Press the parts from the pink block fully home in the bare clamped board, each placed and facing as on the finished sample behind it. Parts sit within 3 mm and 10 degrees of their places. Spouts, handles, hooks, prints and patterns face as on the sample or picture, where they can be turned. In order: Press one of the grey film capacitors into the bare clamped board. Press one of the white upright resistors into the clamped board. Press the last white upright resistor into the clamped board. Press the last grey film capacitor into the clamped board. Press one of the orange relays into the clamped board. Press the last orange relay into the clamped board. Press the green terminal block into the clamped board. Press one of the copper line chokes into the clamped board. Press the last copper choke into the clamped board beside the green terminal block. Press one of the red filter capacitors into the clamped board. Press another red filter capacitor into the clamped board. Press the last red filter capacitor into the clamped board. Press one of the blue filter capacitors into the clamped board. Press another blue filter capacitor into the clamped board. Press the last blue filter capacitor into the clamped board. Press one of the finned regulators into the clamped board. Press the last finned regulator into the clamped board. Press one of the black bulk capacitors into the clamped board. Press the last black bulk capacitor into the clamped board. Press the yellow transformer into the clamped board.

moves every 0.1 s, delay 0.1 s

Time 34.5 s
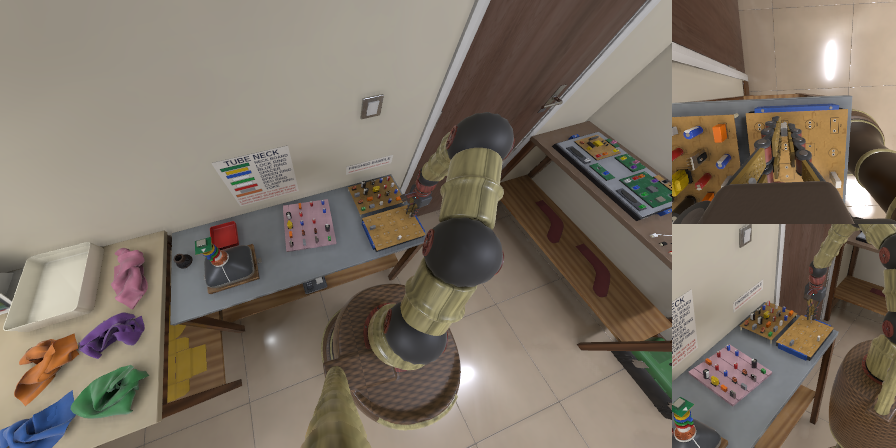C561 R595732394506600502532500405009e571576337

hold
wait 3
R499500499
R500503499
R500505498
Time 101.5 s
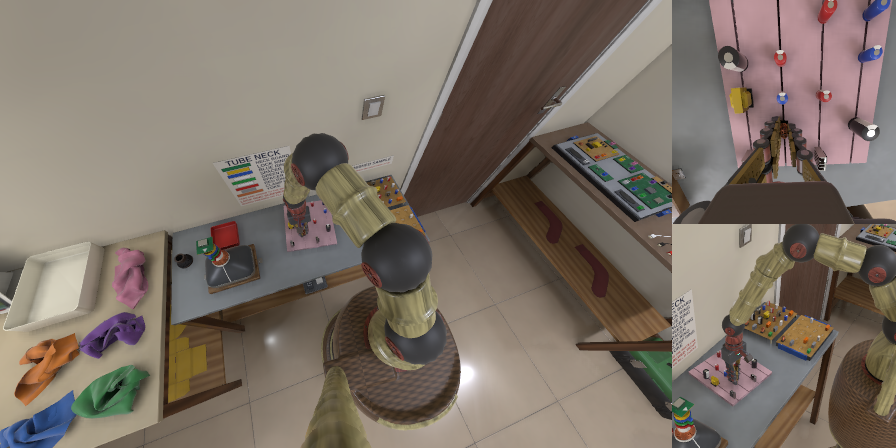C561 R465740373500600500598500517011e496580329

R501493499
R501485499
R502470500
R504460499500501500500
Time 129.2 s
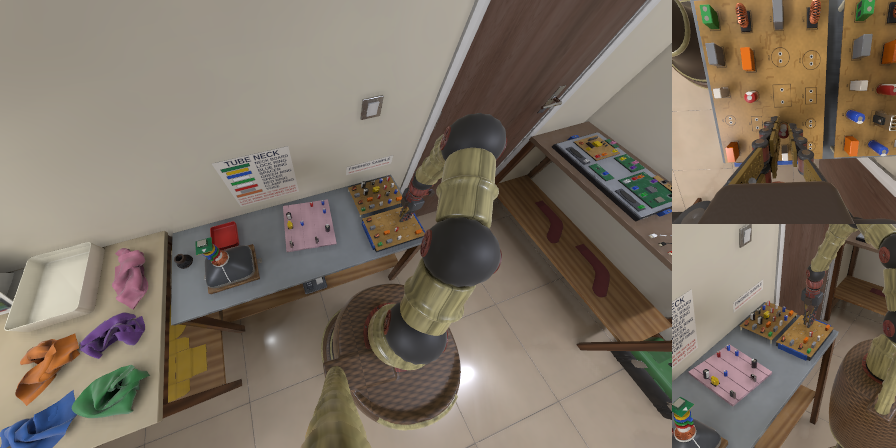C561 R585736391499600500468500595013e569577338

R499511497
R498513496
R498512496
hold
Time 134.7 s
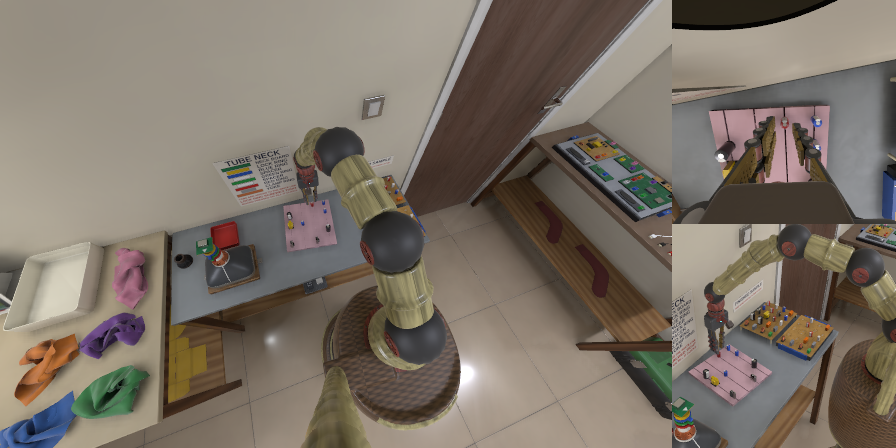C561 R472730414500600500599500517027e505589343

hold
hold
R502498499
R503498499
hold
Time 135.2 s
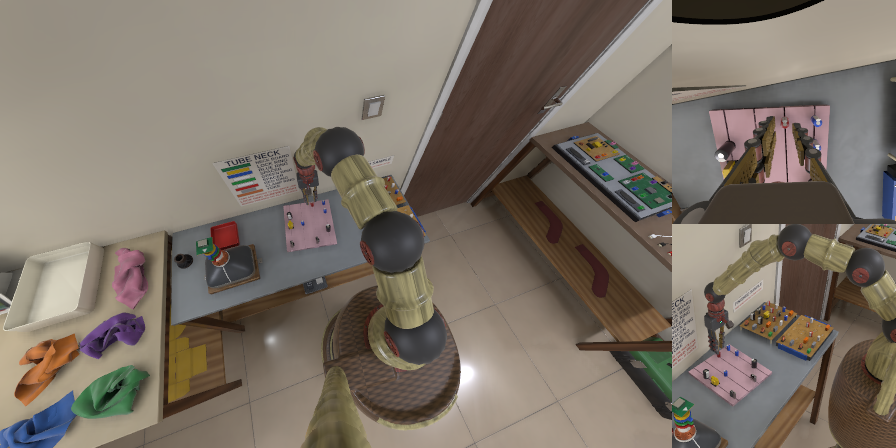C561 R473730414500600500598500517027e505588344

hold
hold
R501503499
R501507499
R501512499
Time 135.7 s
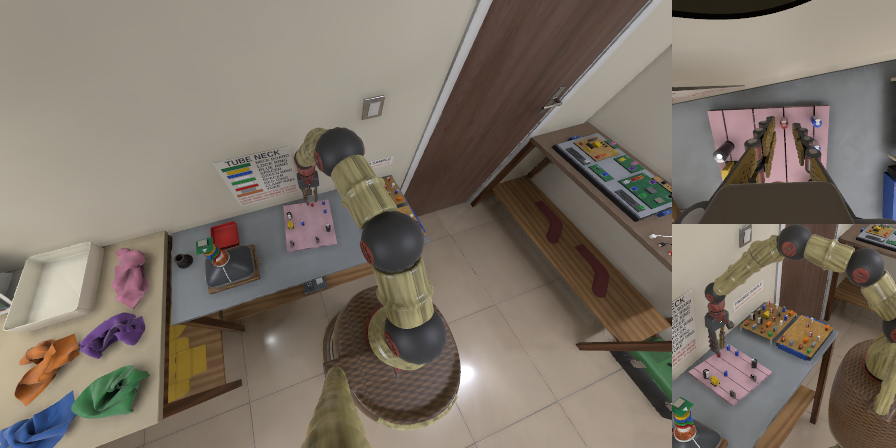C561 R473732414500600500598500517027e505589344

R501514500
R501514499
R501511499500500500473
R501506499
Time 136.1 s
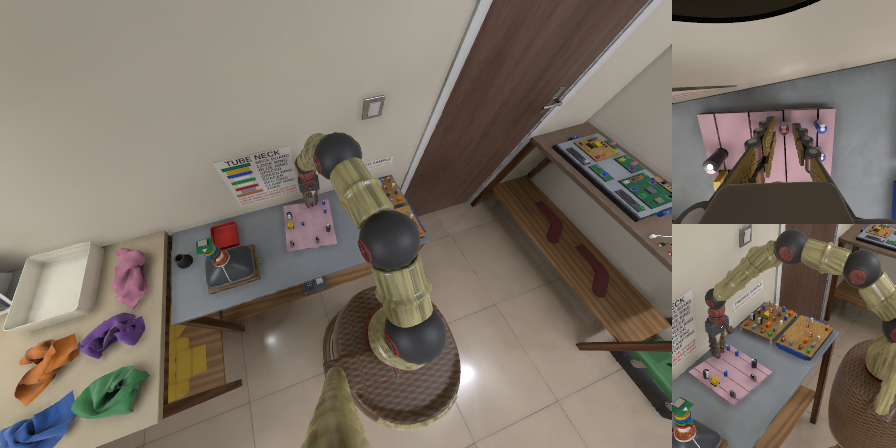C561 R473738414500600500598500517027e504593345

R502503499
hold
hold
hold
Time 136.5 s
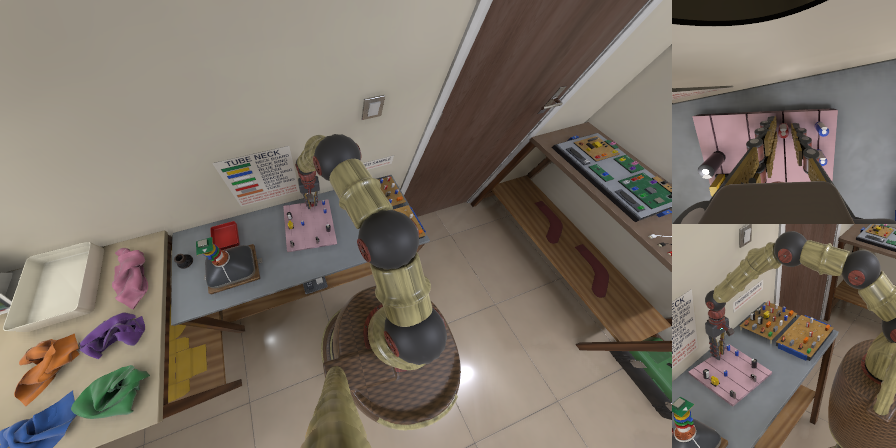C561 R473740414500600500598500517020e504595346

hold
hold
hold
hold
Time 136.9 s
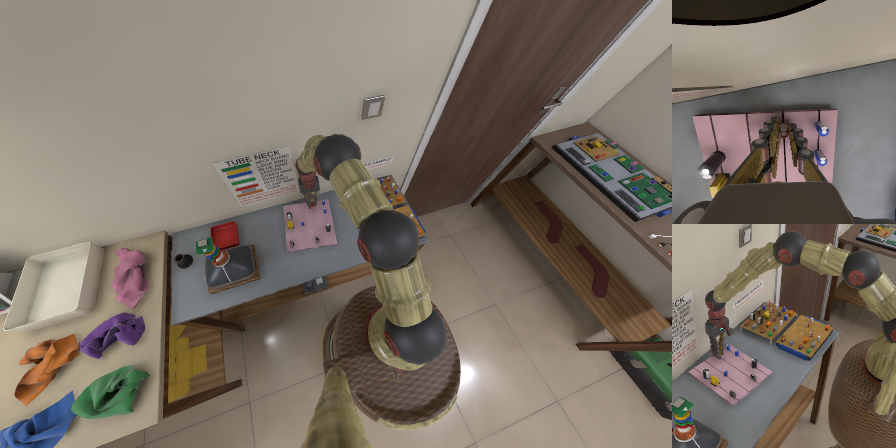C561 R473740414500600500598500517014e504595346

R501493499
R501486499
R501472499
R503462499500498500500
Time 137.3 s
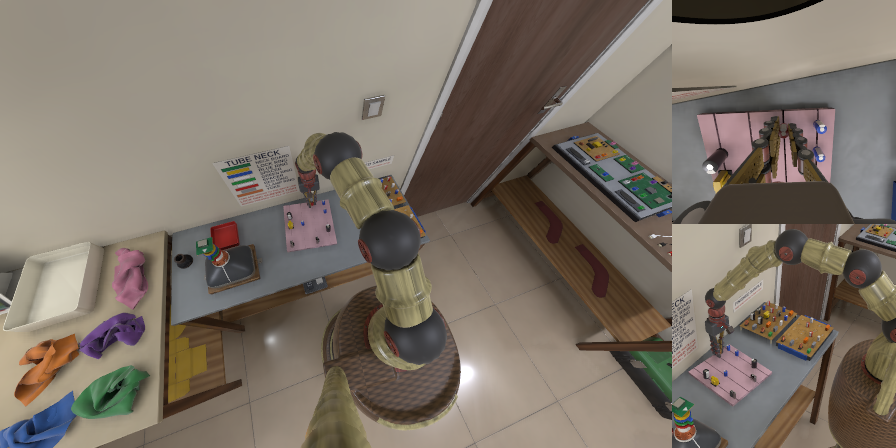C561 R473736413500600500598500517013e504593345

R509462499500492500500
R519472498499487500500
R532484497499484500500
R543493497500482500500
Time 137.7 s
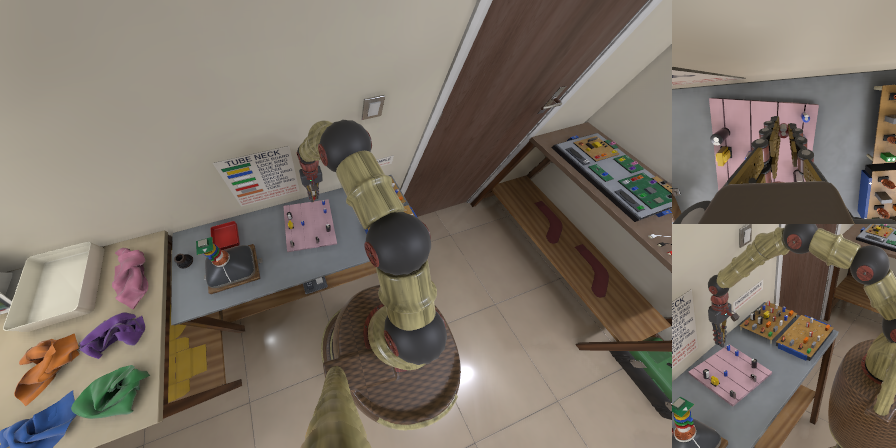C561 R478723414500600500595500531013e508583342

R549499496500481500500
R551498497500481500500
R551498496500481499500
R551498496500481499500
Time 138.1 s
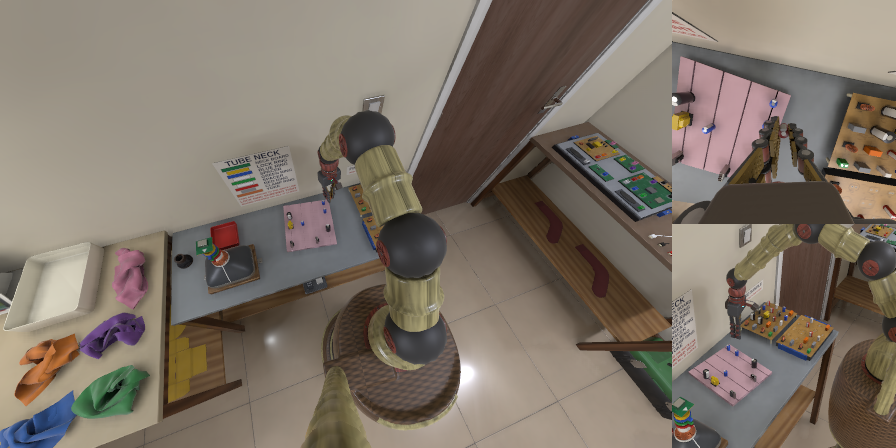C561 R499723412499600500583501556013e519578341

R551498496500482499500
R551499496500482500500
R551499496500481500500
R552498496500481499500
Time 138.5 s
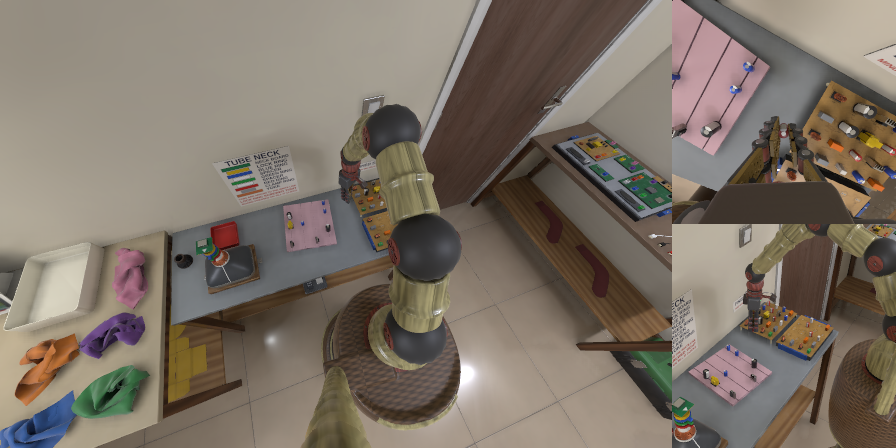C561 R520723410499600500564501577013e530575341

R552498496500481499500
R551498496500481499500
R550499495501481499500
R550498495501482500500
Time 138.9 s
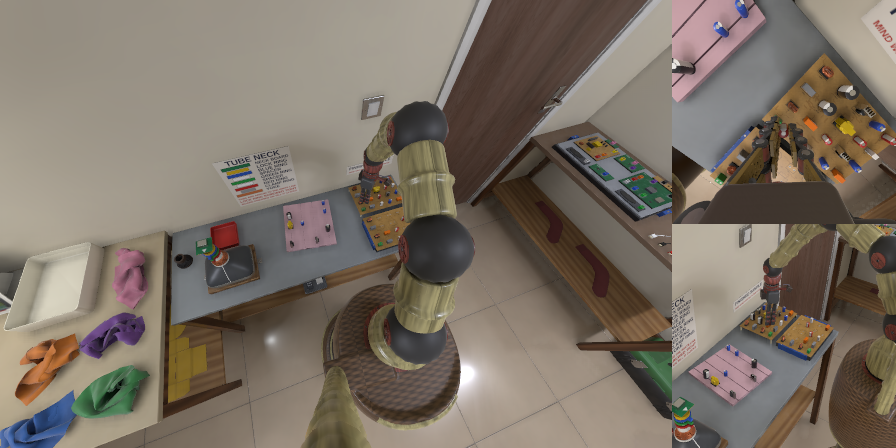C561 R542723409499600500540501592013e542573341

R551498496500482500500
R551498497500481499500
R550499496500481499500
R550498496500481499500
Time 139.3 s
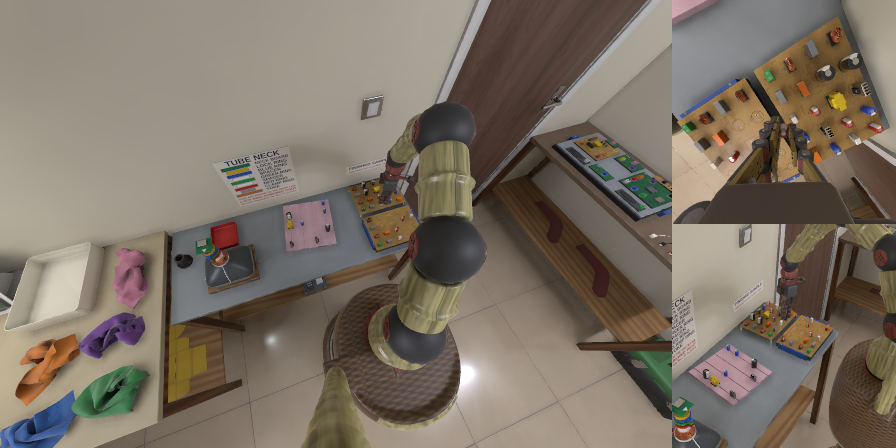C561 R563723407499600500513500599013e554572340

R550498495500481499500
R548499495500481499500
R541501496501482499500
R533504497501483499500
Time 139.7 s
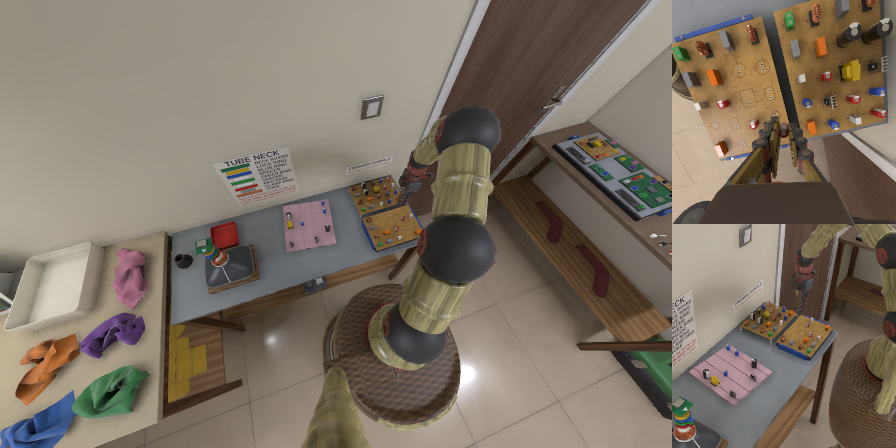C561 R584723406499600500485500599013e565574339

R520514498500487499500
R508523499500492499500
R501522499500496499500
R499512499
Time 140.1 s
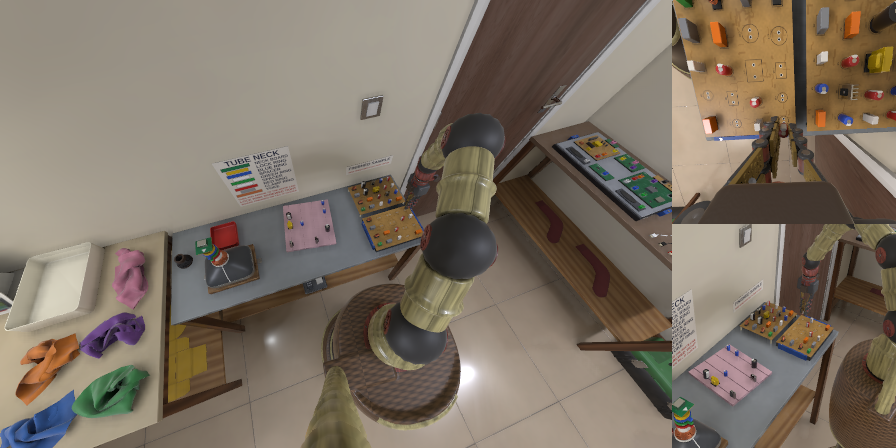C561 R592731405499600499469500595013e571579341

R499504498
hold
hold
R499498499
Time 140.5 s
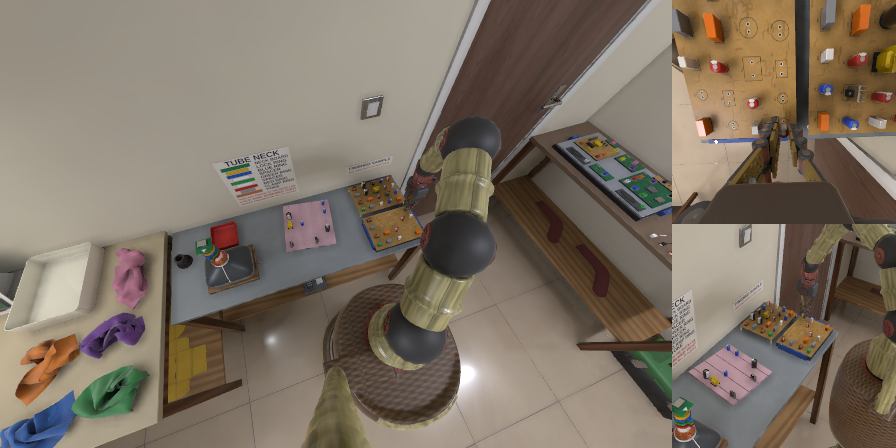C561 R592733405500600500468500595013e571581343

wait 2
R498498499
hold
R498498498
hold
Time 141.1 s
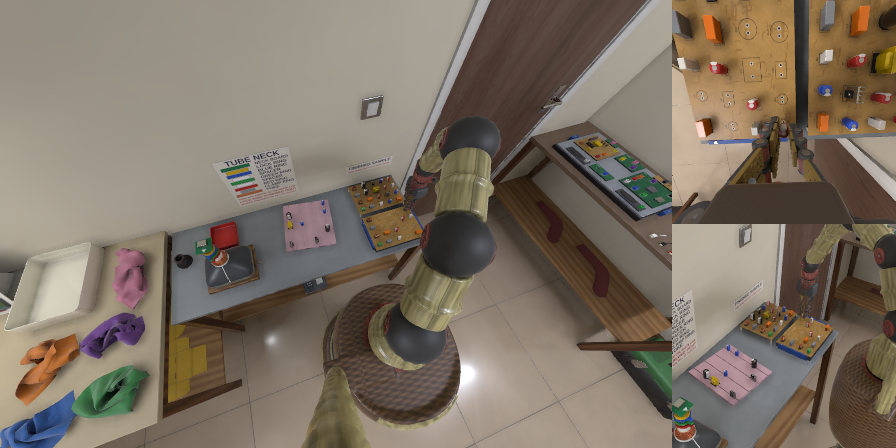C561 R592733405500600500468500595013e571581343

R499498499
hold
R500499499
R500501499
R500503499
R499504499
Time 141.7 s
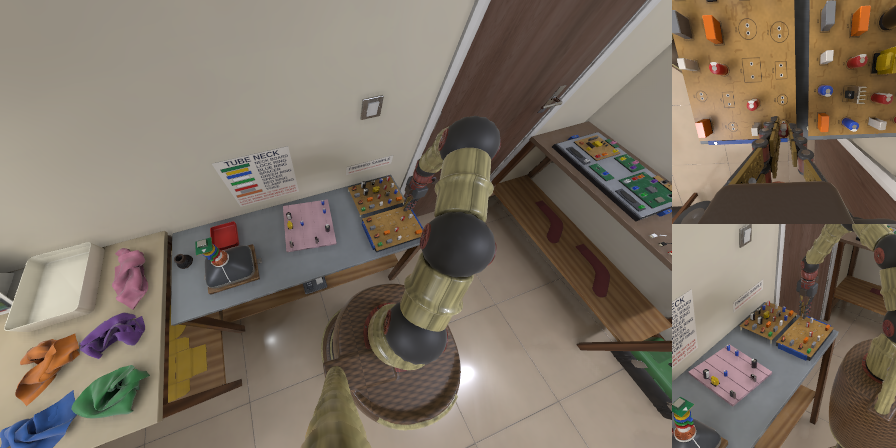C561 R591734405500600500468500595013e571582343

R499505498
R499505498
R499507497
R499510497
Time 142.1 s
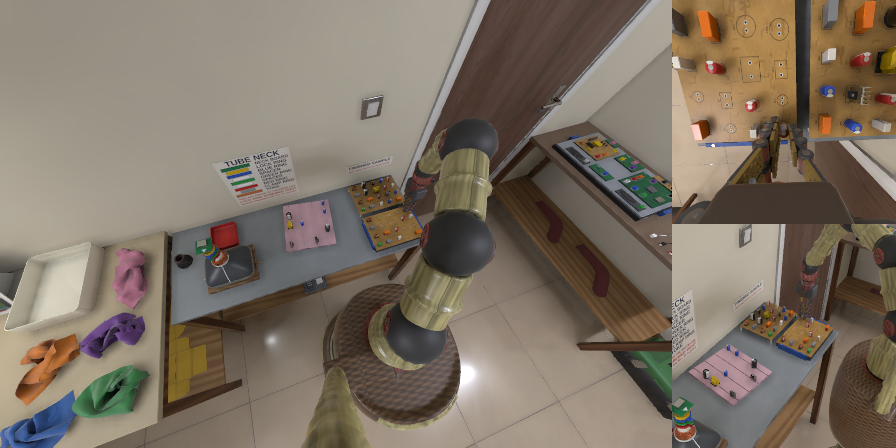C561 R592735405500600500468500595013e572583344

R499512496
R498513496
R498512496
hold
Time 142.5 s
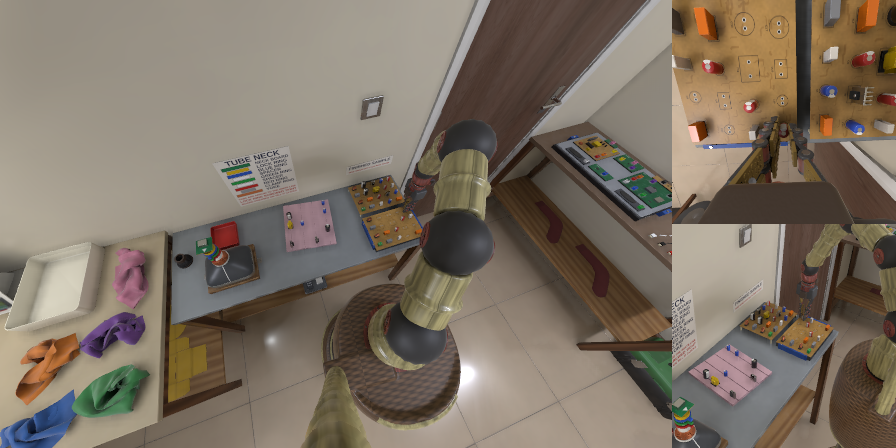C561 R592737406500600500468500595013e572584345

hold
R499507496
R499502497
R499499498
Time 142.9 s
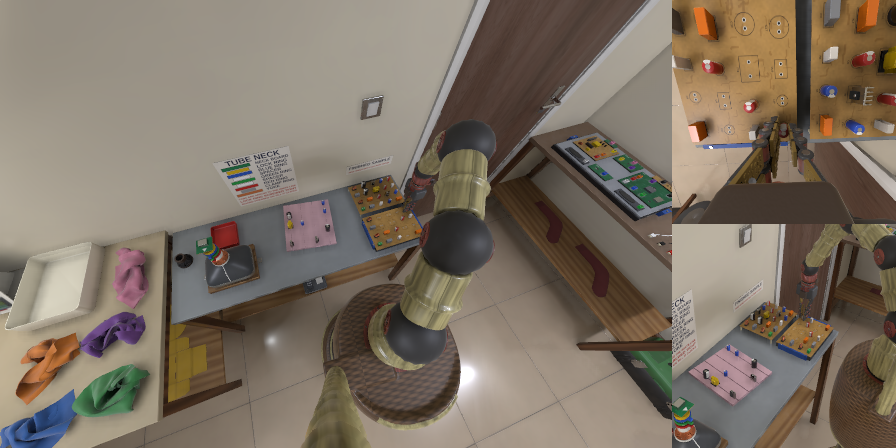C561 R592737406500600500468500595013e572585346

R499497498500500501500
hold
hold
hold
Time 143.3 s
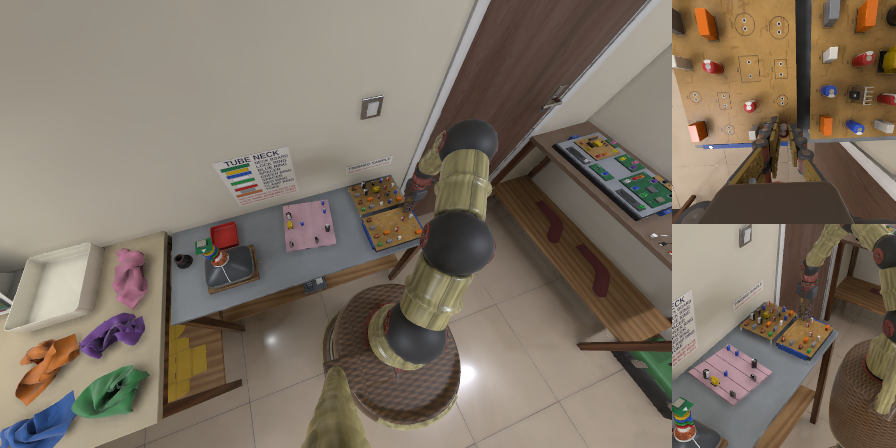C561 R591737405499600500468500595013e572584343

hold
R499497499500500500511
R499498499
hold
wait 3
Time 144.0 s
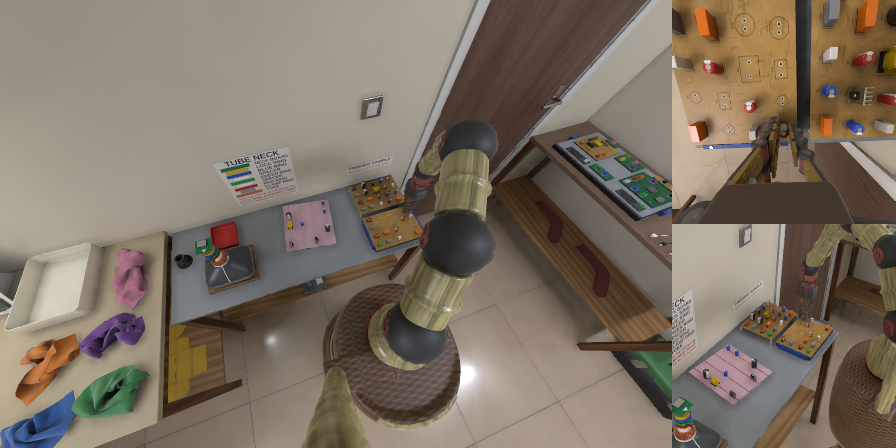C561 R591737405499600500468500595017e572584344

hold
hold
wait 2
R499491499
R499483498500501500500
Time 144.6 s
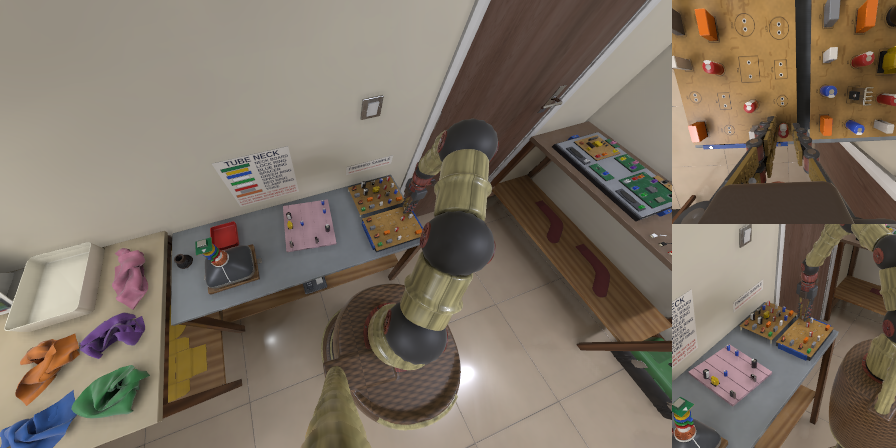C561 R591737405499600500468500595024e572584344

R494473498500505500500
R487469496500509500500
R472476495500514500500
R457489492499518500503
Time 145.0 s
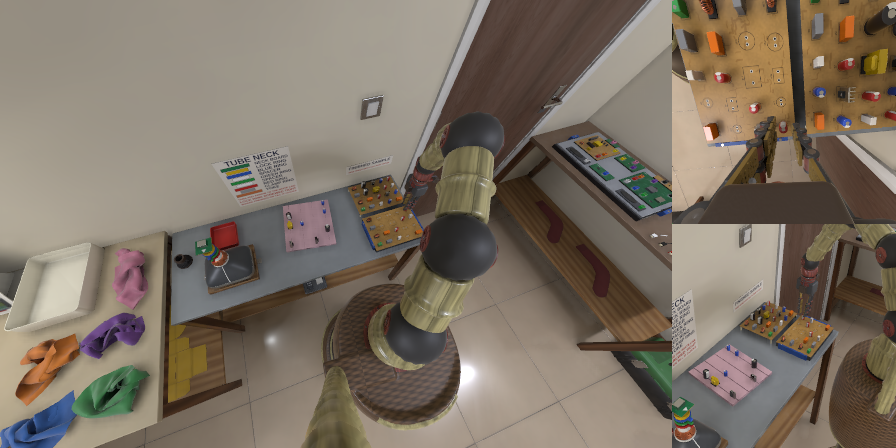C561 R589727405499600500475499597024e569577340

R447497491499519500500
R444498492500519500500
R443498490500520500500
R443499489500520501500
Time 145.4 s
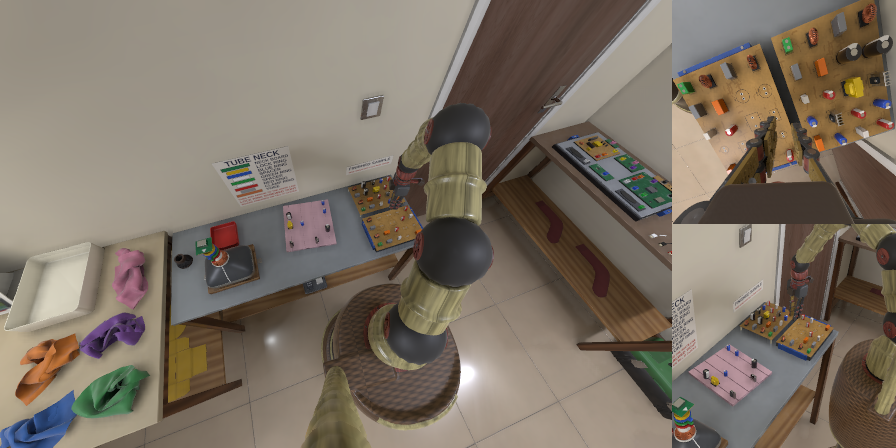C561 R569725402500600500502500600024e558572338

R442499490500520501500
R442498490500520501500
R443498491500520501500
R443499490500520501500
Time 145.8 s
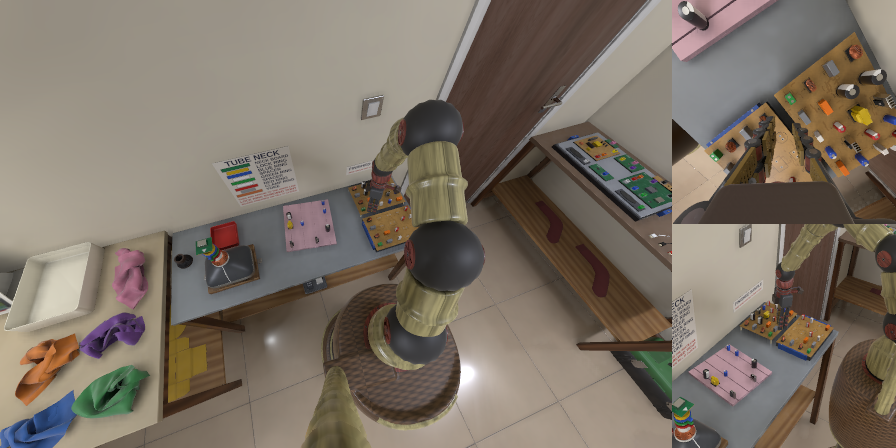C561 R544724398500600500532500595027e544569337

R443499490499519501500
R443499490499519501500
R444499491500520501500
R444499490500520501500
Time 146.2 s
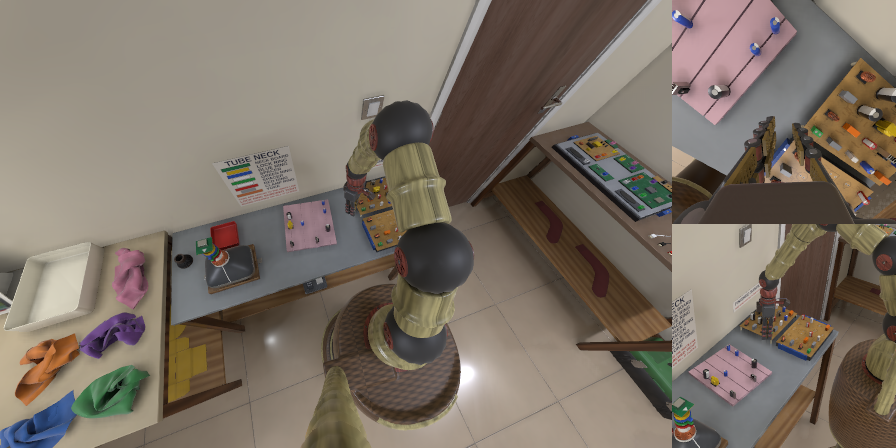C561 R520724395501600500558500582027e530569335

R444498490500520501500
R444498490500520501500
R444499491500519501500
R444499491500519501500
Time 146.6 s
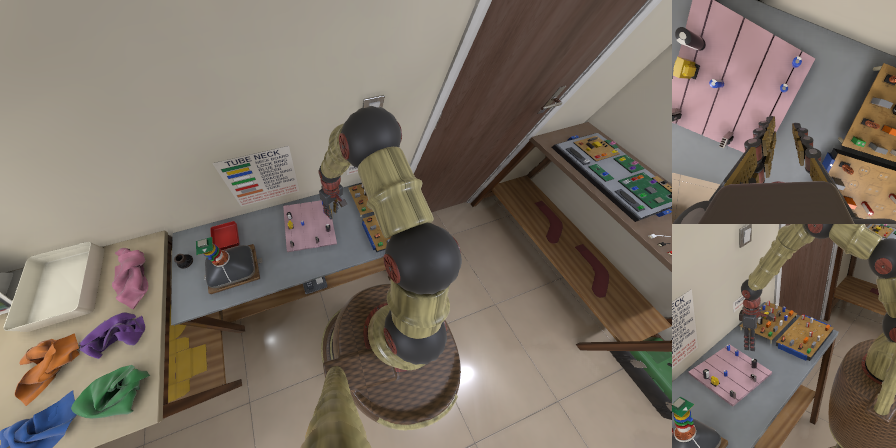C561 R496724391501600500579499561027e517570332

R444498491500520501500
R446499492500520502500
R456503493500519502500
R468508494500517501500
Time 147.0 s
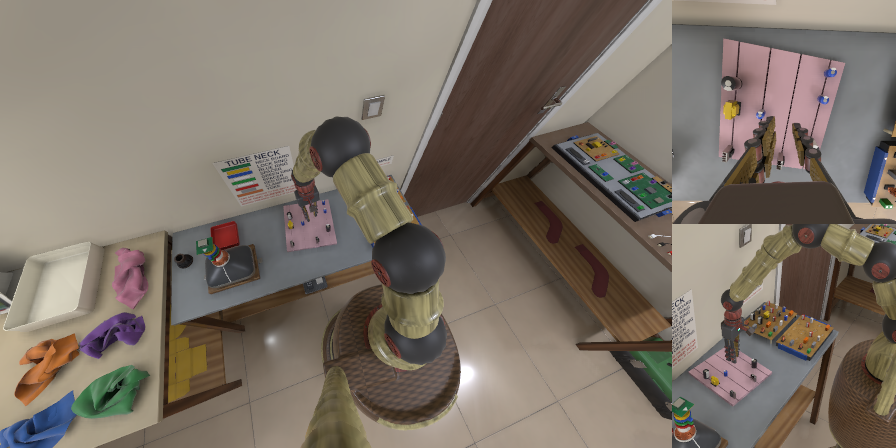C561 R472725387501600500594499535027e504573330

R482511497500512501500
R494512499500506501500
R501507500
hold
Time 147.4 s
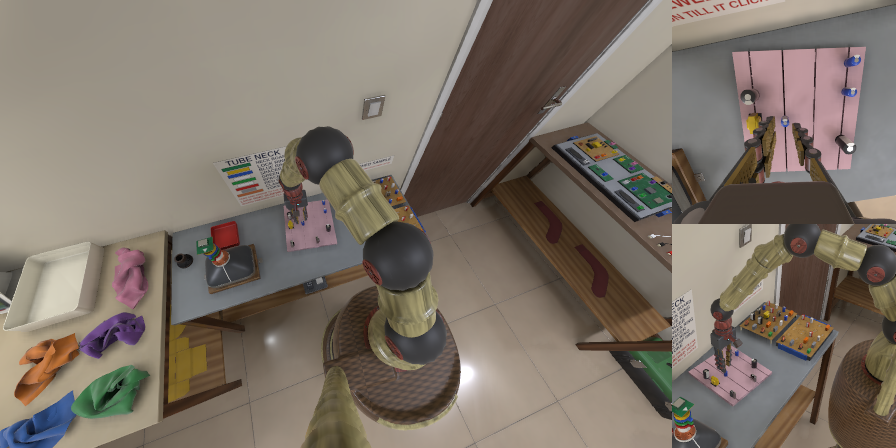C561 R462730386501600500598499518027e498578330

R501497499
hold
hold
hold
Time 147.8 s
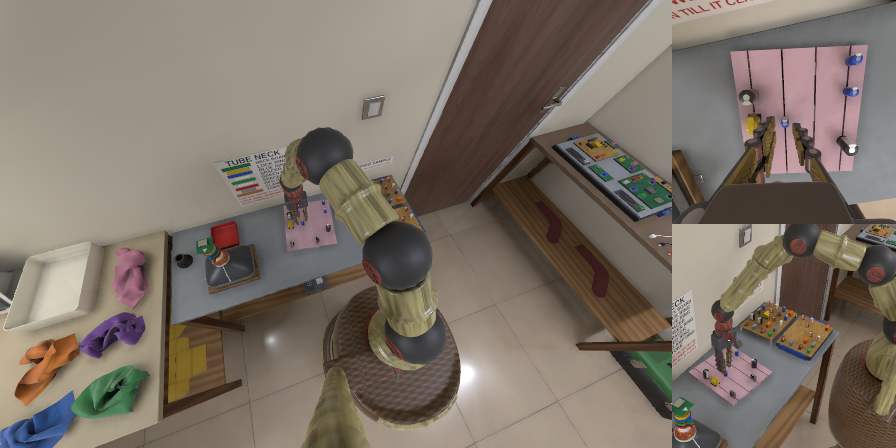C561 R462730386500600500598500517027e498578330

R502498500
R503498500
hold
hold
hold
